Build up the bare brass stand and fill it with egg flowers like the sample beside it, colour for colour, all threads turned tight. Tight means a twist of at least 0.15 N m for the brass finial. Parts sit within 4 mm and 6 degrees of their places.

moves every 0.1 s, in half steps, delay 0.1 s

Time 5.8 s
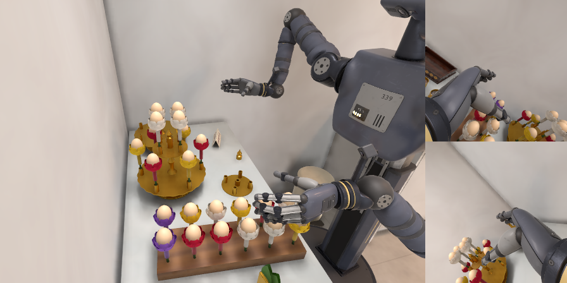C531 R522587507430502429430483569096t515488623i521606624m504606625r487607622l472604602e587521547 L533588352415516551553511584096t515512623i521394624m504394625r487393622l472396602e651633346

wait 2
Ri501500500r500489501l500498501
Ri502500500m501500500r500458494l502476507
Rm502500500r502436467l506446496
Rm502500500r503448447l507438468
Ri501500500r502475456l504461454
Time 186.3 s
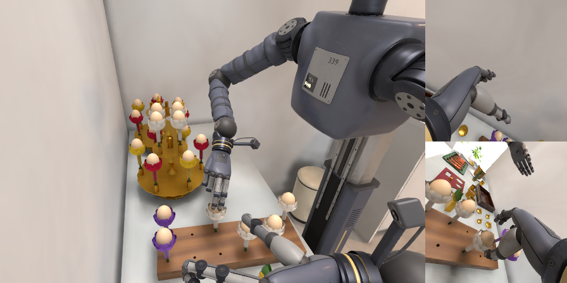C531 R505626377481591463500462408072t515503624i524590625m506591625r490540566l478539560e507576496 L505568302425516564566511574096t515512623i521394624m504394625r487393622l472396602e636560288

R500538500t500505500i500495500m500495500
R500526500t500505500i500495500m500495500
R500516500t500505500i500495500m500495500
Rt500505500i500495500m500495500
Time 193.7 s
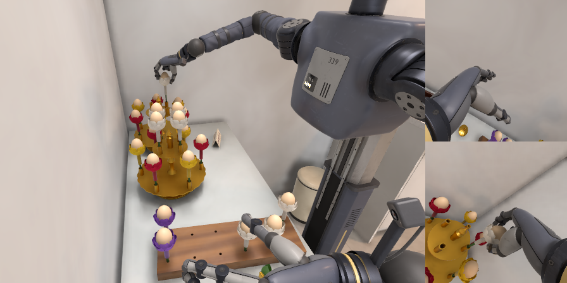C531 R443586527474593525406470516045t515517625i523578625m506577625r490542559l478540554e550525543 L505568302425516564566511574096t515512623i521394624m504394625r487393622l472396602e636560288

R502522496
R502516496t501506499i500496500m500496500
hold
hold
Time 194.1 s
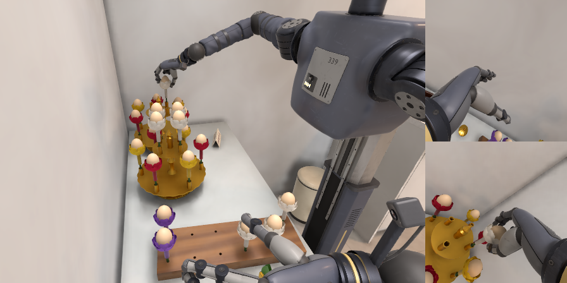C531 R443590527474593525406470516045t515517625i523578625m506576626r490542559l478540554e549525542 L505568302425516564566511574096t515512623i521394624m504394625r487393622l472396602e636560288

R502500499
hold
Rt500505500i500498500m500498500
Rt500502500i500499500m500499500
Rt500499500i500501500m500501500
Rt500498500i500502500m500502500
Rt500496500i500504500m500504500
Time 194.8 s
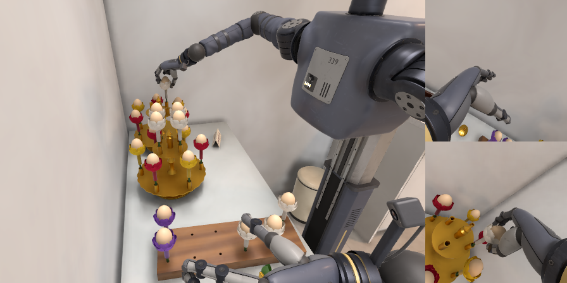C531 R444590527474593525406470516046t515517625i524578626m506576626r490542559l478540554e548525542 L505568302425516564566511574096t515512623i521394624m504394625r487393622l472396602e636560288

Rt500495500i500505500m500505500
Rt500489500i500511500m500512500r500500502l500500502
Rt500487500i500513500m500514500l500500503
Ri500509500l500500503
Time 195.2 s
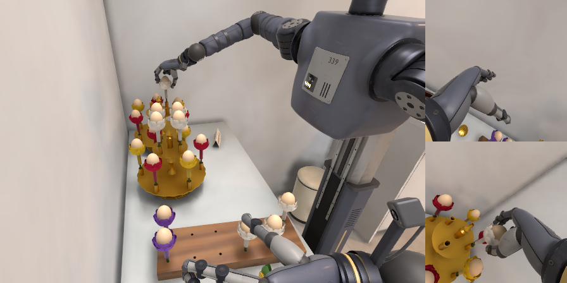C531 R444590526474593525406470516058t515511625i524584626m506583626r490542560l478540554e548525542 L505568302425516564566511574096t515512623i521394624m504394625r487393622l472396602e636560288

Rm500505499r500500502
R500496500l500500502
R500478500r500500502
R502458499r499500502
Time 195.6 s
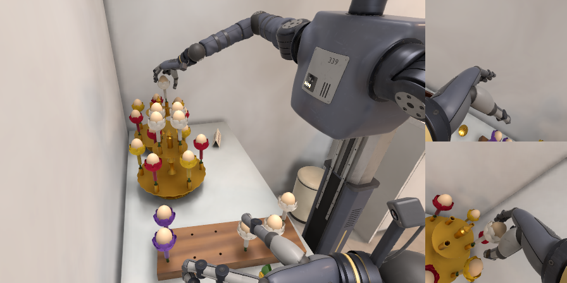C531 R444590527474593525406470516078t515501625i524593626m506593625r490541562l478540557e549525542 L505568302425516564566511574096t515512623i521394624m504394625r487393622l472396602e636560288

R504448495500496500500l501500501
R505446485500488500500r500500502
R510452462501480502500
R517460434499474503500r500499501l500499501e517498501
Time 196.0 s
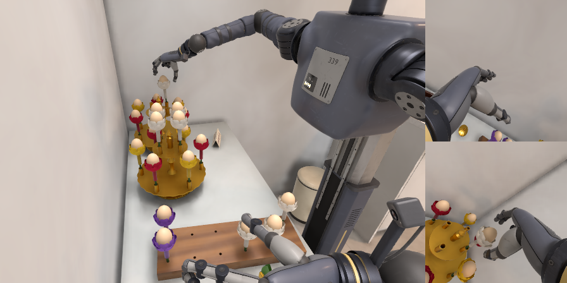C531 R444581526474593525406470514078t515500625i524593626m506594625r490541564l478540558e552523543 L505568302425516564566511574096t515512623i521394624m504394625r487393622l472396602e636560288

R520468412498472501500r500499501e507504500
R523476401500472500500
R524480395500472500500
R524484395498472501500
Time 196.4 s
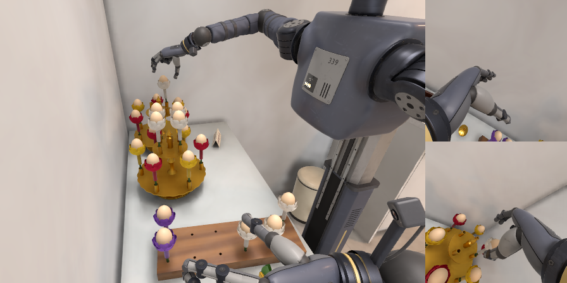C531 R448573508468593519405469493078t515500625i524593626m506594625r490540566l478539559e554523543 L505568302425516564566511574096t515512623i521394624m504394625r487393622l472396602e636560288

R521486394498472501500
R521486394498472501500
R520486396498472501500
R520488396498472501500
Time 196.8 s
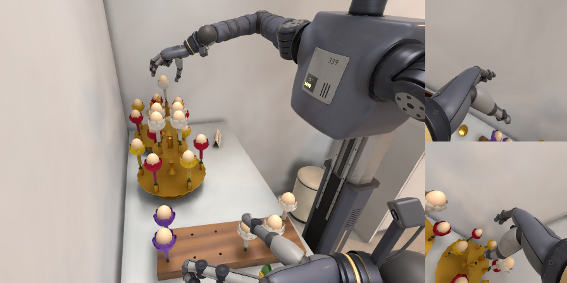C531 R452569487464593512408468476078t515500625i524593626m506594625r490540566l478539560e549525542 L505568302425516564566511574096t515512623i521394624m504394625r487393622l472396602e636560288

R520490396498470501500
R520492396498470501500
R521494394498468501500
R524496395498468501500
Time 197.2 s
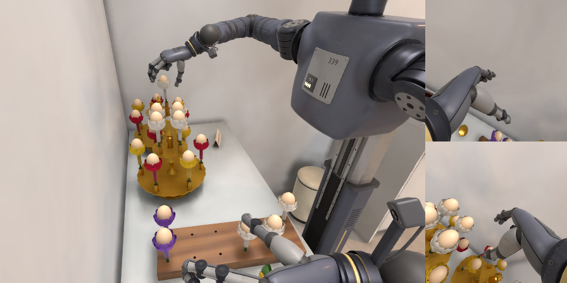C531 R457567461462592502417467455078t515500625i524593626m506594625r490540566l478539560e539528540 L505568302425516564566511574096t515512623i521394624m504394625r487393622l472396602e636560288

R527500396498468501500
R528504398498468501500e437516468
R530510398498466501500
R536514400498466501500
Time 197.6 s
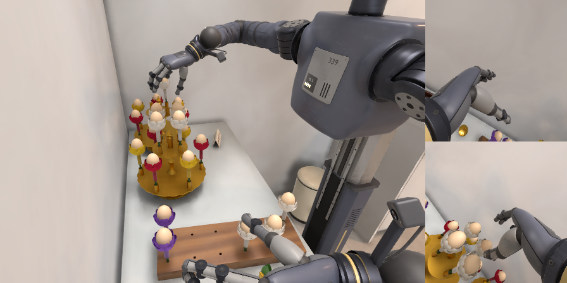C531 R461567441462592493428466439078t515500625i524593626m506594625r490540566l478539560e525533533 L505568302425516564566511574096t515512623i521394624m504394625r487393622l472396602e636560288

R542522403498466501500
R545524406498466501500
R549530410497468499500
R552534416498468501500
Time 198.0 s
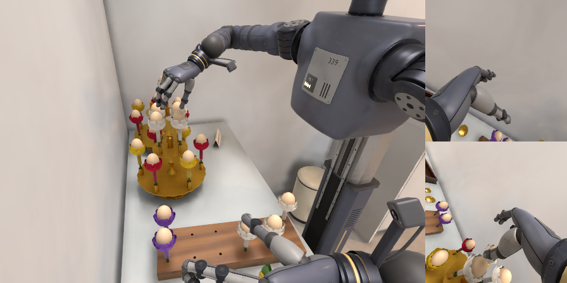C531 R471571416464592482449465422078t515500625i524593626m506594625r490540566l478539560e512539524 L505568302425516564566511574096t515512623i521394624m504394625r487393622l472396602e636560288

R557540420498470501500
R561542422497472499500
R564544427497472499500e468536447
R566548431498474501500
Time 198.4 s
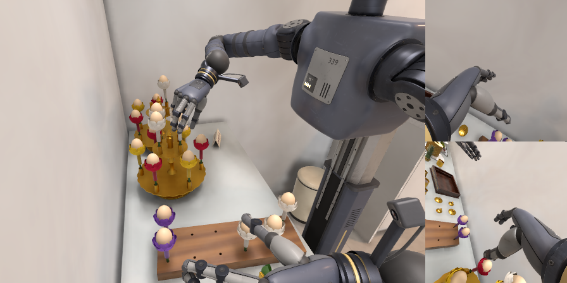C531 R481578400468591474466464413078t515500625i524593626m506594625r490540566l478539560e503547513 L505568302425516564566511574096t515512623i521394624m504394625r487393622l472396602e636560288

R568548434498476501500
R572550437499478498500
R573552438499478498500
R572556441500478500500
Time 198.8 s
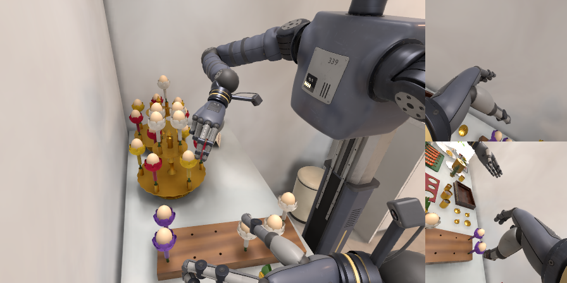C531 R498590383475591467484463408078t515500625i524593626m506594625r490540566l478539560e498558500 L505568302425516564566511574096t515512623i521394624m504394625r487393622l472396602e636560288

R572556446498480501500
R572558448497480499500e507552445
R571564451497480499500e511548447
R564568455500480500500
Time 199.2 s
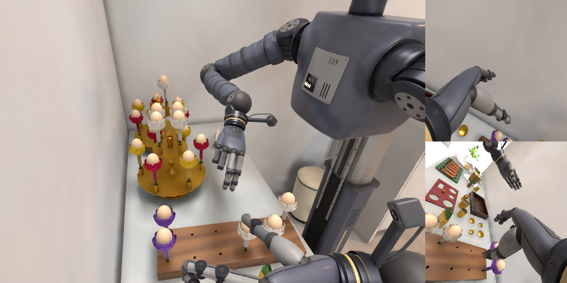C531 R514602370480591463499462407078t515500625i524593626m506594625r490540566l478539560e498570487 L505568302425516564566511574096t515512623i521394624m504394625r487393622l472396602e636560288

R553566464500482500500
R540560474498484501500
R524550486497488499500
R511538496499490498500
